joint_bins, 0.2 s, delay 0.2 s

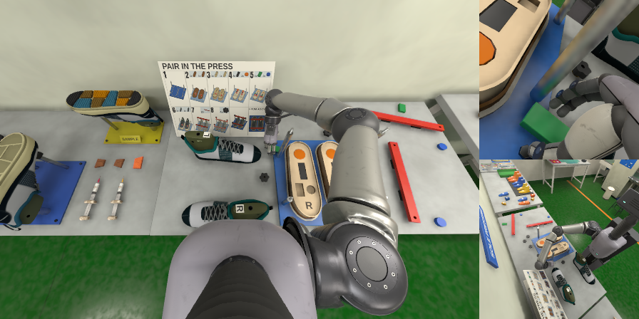R joints 86 28 63 67 -58 -94 -124, 442 -149 829, -7 -22 -97, -95 31 0, 41, tips 13 12 104, 20 66 105, 5 66 105, -9 34 55. Torso joints 792. Base. Head 0 66. Camera 110 -1 1442, 41 0 -91, 0 -100 0

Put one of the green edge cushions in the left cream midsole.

128 128 128 128 128 128 128 81 128 129 128 128 124 128 128 125 128 128 128 128 128 128 128 128 128 128
